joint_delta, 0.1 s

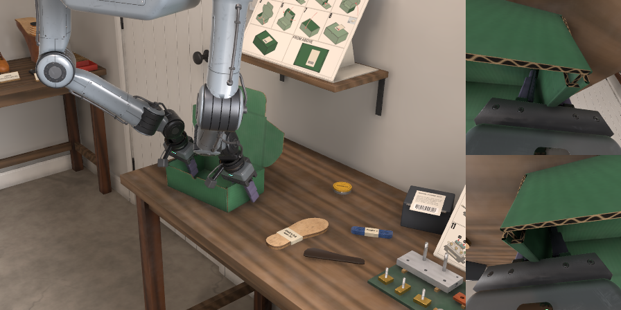R joints -16 3 -36 74 36 -38 17, 298 -129 21, 40 -15 -90, 20 98 -8, 30. L joints -7 12 -46 74 22 -40 22, 342 116 22, 44 2 -90, 13 99 9, 30. Torso joints 726. Base. Camera -1021 -898 850, 77 48 -42, 53 -85 0

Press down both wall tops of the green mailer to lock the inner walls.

R511489491461518535510500 L506488487464524534504500 T497
